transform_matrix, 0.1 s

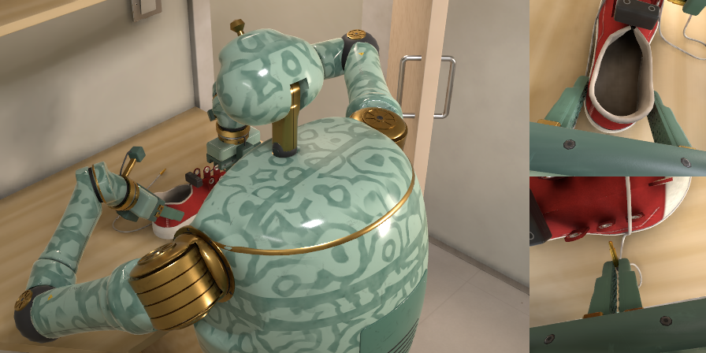R 383 -209 87, 0 1 -100, -8 -100 -1, 5. L 464 -82 59, -5 -74 -67, -100 7 -1, 63. Base. Camera -557 746 1041, 55 -61 -57, -75 -66 -1
right matrix: 0.997 -0.080 -0.001 0.383 -0.080 -0.997 0.006 -0.209 -0.001 -0.006 -1.000 0.087; gripper: 0.005
left matrix: -0.048 -0.998 -0.046 0.464 -0.666 0.066 -0.743 -0.082 0.744 -0.005 -0.668 0.059; gripper: 0.063
base: 0.000 0.000 0.000

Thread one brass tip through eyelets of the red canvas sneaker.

right matrix: 0.997 -0.072 -0.001 0.389 -0.072 -0.997 0.006 -0.210 -0.002 -0.006 -1.000 0.088; gripper: 0.000
left matrix: -0.047 -0.998 -0.044 0.464 -0.666 0.065 -0.743 -0.082 0.745 -0.005 -0.667 0.059; gripper: 0.054
